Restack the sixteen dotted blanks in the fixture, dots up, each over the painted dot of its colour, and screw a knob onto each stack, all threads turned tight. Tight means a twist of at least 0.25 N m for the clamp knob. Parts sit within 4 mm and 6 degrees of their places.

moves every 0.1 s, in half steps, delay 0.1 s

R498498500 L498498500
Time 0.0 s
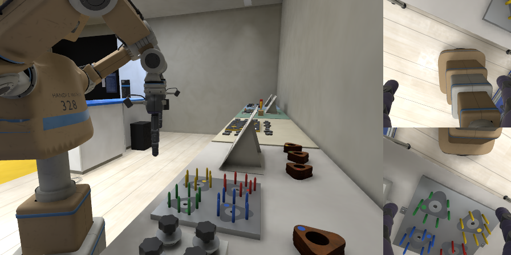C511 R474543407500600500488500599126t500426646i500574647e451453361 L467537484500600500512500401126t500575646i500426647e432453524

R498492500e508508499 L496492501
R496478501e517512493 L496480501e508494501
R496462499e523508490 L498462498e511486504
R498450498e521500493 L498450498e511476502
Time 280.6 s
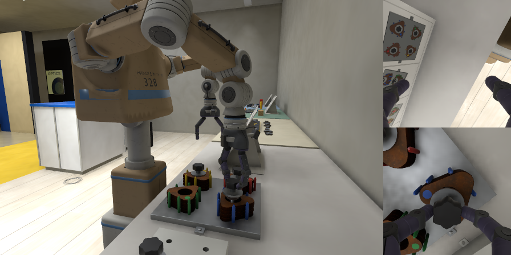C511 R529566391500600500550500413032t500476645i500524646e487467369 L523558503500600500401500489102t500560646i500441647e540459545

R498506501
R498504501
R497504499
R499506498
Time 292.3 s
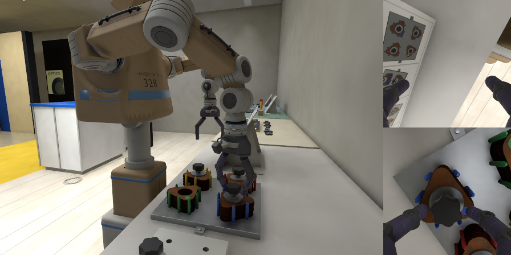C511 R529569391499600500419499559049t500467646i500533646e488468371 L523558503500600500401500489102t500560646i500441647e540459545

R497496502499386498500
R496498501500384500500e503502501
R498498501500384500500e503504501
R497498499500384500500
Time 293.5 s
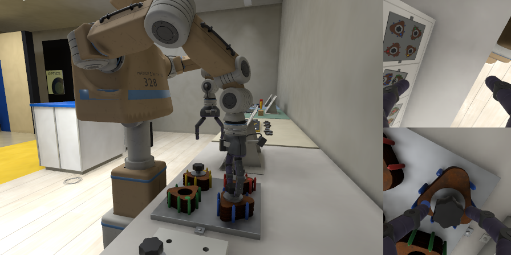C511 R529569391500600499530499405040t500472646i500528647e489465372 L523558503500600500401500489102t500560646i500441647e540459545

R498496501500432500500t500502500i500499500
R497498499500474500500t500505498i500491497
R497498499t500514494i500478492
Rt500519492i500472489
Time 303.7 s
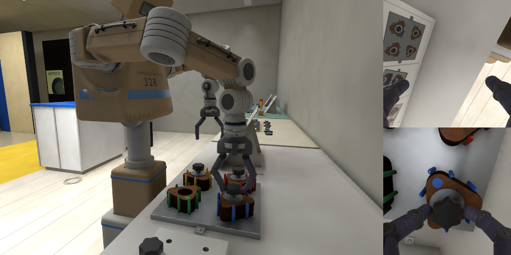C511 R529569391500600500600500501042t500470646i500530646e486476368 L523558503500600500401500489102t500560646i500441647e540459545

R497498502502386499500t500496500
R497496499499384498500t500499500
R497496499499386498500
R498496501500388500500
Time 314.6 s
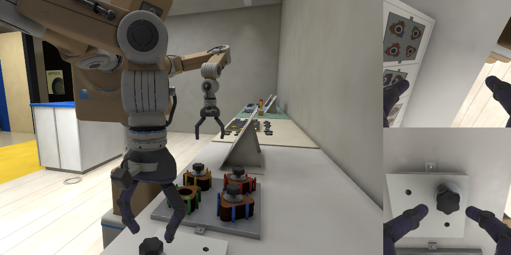C511 R482565335499600500405499531049t500467646i500532646e435470339 L522558503500600500401500489102t500560646i500441647e540459545

R497528502t500505500i500494500e507520500
R499516503t500511500i500488500
R498506504t500511500
Rt500505500i500496500
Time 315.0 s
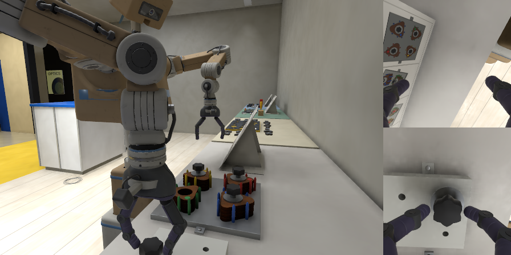C511 R482570335500600500405500530036t500474646i500527647e436473338 L523558503500600500401500489102t500560646i500441647e540459545

Rt500503498i500492497
Rt500512495i500479492
Rt500521492i500468486
R499492503i500470487
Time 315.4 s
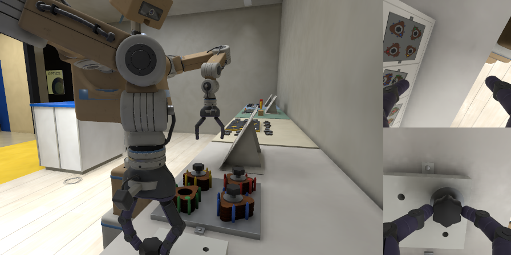C511 R482570335500600500405500530034t500474645i500525646e435473338 L523558503500600500401500489102t500560646i500441647e540459545

R499470503t500522492i500468487
R499442503t500522492
R499422503
R499414506500498500500
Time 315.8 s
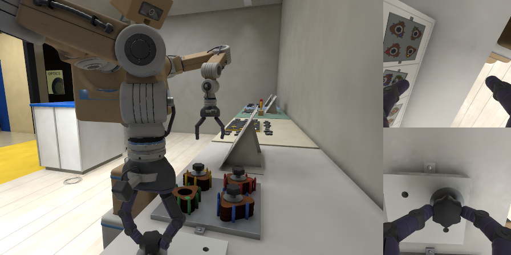C511 R482563335501600500405501530033t500475645i500524646e433470338 L523558503500600500401500489102t500560646i500441647e540459545

R501424516501484502500
R504444531501466502500
R508464549500446500500
R512480562500432500500
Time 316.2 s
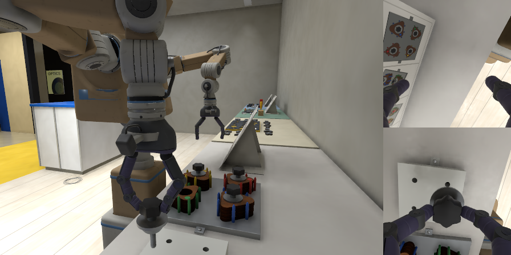C511 R483550339501600500401501514032t500475645i500524646e432467339 L523558503500600500401500489102t500560646i500441647e540459545

R513488568500424500500e530474506
R513492571501420502500e536470508
R511492572500420500500e540480510
R512494573500418500500e543482510
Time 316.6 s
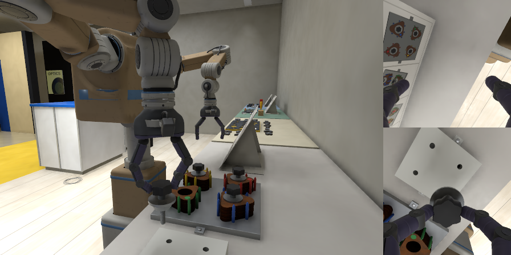C511 R486548353500600500409500458032t500475645i500524646e439462340 L523558503500600500401500489102t500560646i500441647e540459545

R513494571500420500500
R511496572503418501500
R512498573503418501500
R511500572500420500500
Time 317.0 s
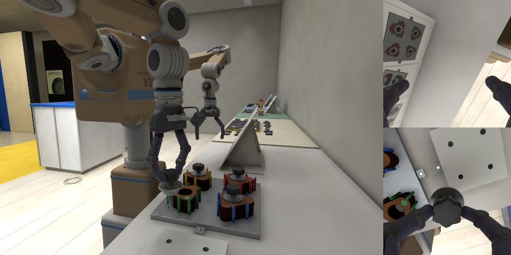C511 R489548368499600500449500414032t500475645i500524646e449459343 L523558503500600500401500489102t500560646i500441647e540459545

R513502571500422500500
R511504572502420499500e560492530
R513506571502420499500e560490533
R512508569502422499500e560492537
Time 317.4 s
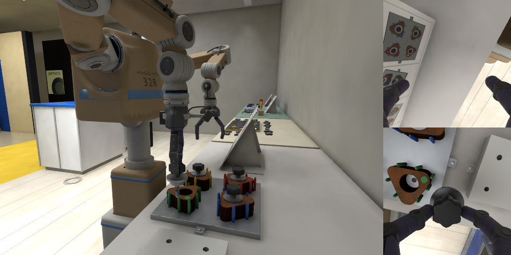C511 R492550383500600500505500400032t500475645i500524646e461457349 L523558503500600500401500489102t500560646i500441647e540459545

R512510569501422502500
R512512569500422500500
R510530560502434499500
R506548546502450499500e546546530
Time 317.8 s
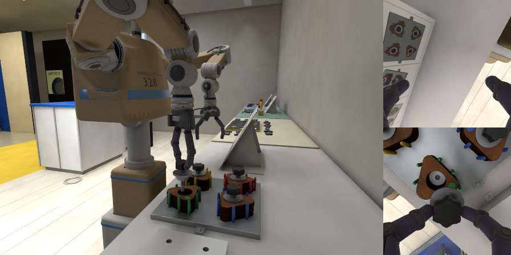C511 R495553397500600499559500419032t500475645i500524646e474458357 L523558503500600500401500489102t500560646i500441647e540459545

R501552523500472500500e530550516
R498544508e515536505
R498524501
R497506499
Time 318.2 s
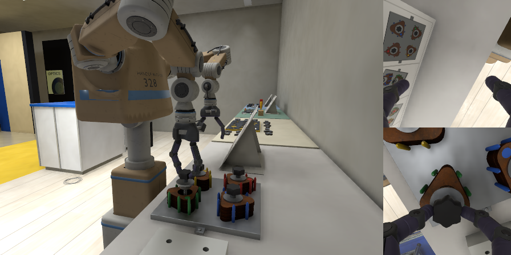C511 R496564401499600500572500431032t500475645i500524646e479466360 L523558503500600500401500489102t500560646i500441647e540459545

hold
hold
R499494503502498499500
R499496503502490499500
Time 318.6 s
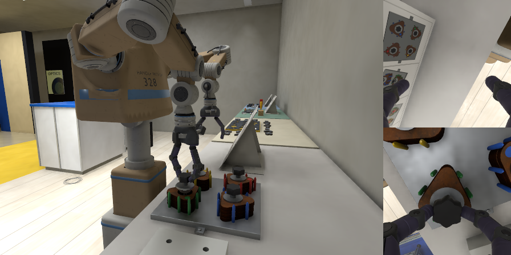C511 R496565401499600500572500430032t500475645i500524646e479467359 L523558503500600500401500489102t500560646i500441647e540459545

R499498503500480500500
R499498503500474500500
R498498504500474500500
R497502502500484500500
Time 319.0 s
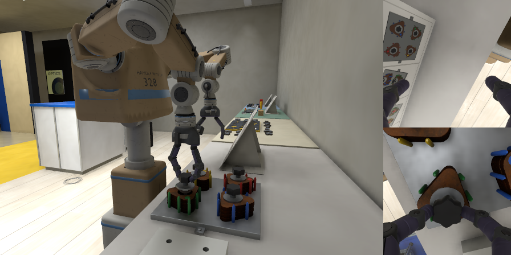C511 R496565401500600500581501442032t500475645i500524646e479467360 L523558503500600500401500489102t500560646i500441647e540459545

R498504501
R498504501
R498504501
R496506501
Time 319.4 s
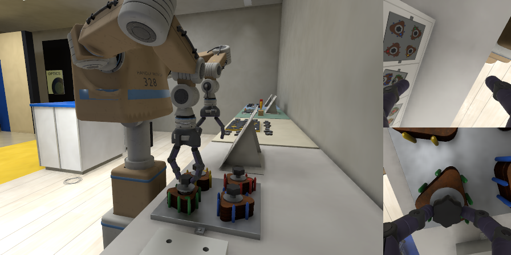C511 R496567401499600500584501446032t500475645i500524646e479468360 L523558503500600500401500489102t500560646i500441647e540459545

R494506499
hold
R498496501
hold
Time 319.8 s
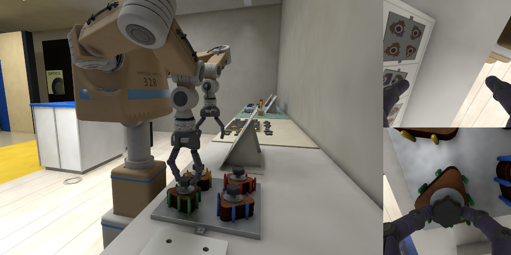C511 R496568401500600500584500446032t500475645i500524646e479469360 L523558504500600500401500489102t500560646i500441647e540459545

hold
hold
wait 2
R498496501500546500500
R498496501500592500500
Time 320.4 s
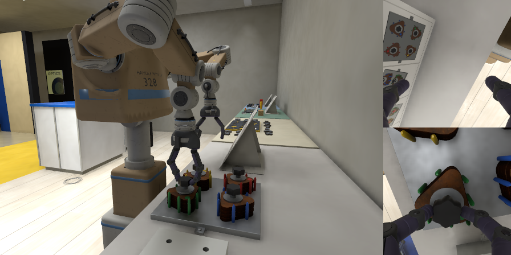C511 R496568401500600500582500443032t500475645i500524646e479469360 L523558503500600500401500489102t500560646i500441647e540459545

R498496501500612500500
R498496501500614500500
R498496501500616500500e499506498 Le500502500
R498496501500616500500
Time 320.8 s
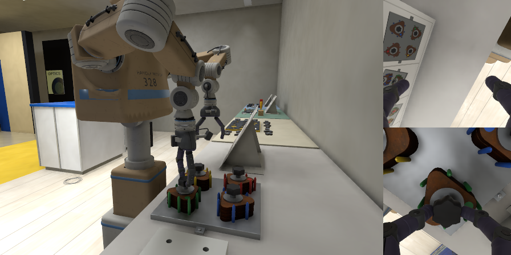C511 R496568401500600500515500401032t500475645i500524646e478471359 L523558503500600500401500489102t500560646i500441647e540459545

R498496501500614500500
R497496502500616500500
R498496504500616500500e500506500 Le500502500
R499496503500616500500
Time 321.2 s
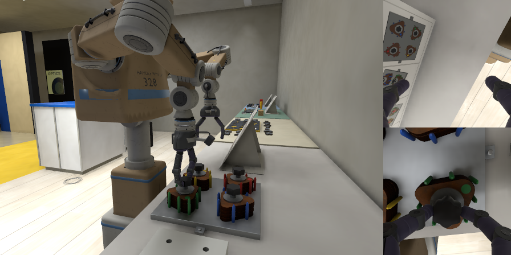C511 R496568401500600500437500422032t500475645i500524646e478473358 L523558503500600500401500489102t500560646i500441647e540459545

R499496503500616500500
R499496503500614500500
R499496503500614500500e499506498
R499496503500614500500
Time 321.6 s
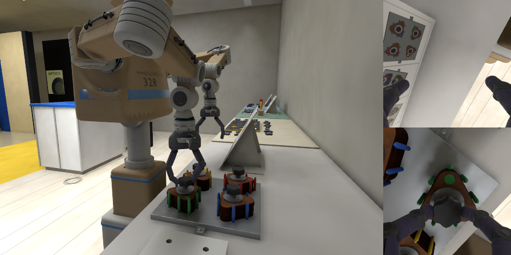C511 R495568401500600500400500494032t500475645i500524646e477475358 L522558503500600500401500489102t500560646i500441647e540459545

R499496503500616500500e504494502
R499496503499614498500e505486504 Le500502500
R501496504499618498500
R501496504500614500500
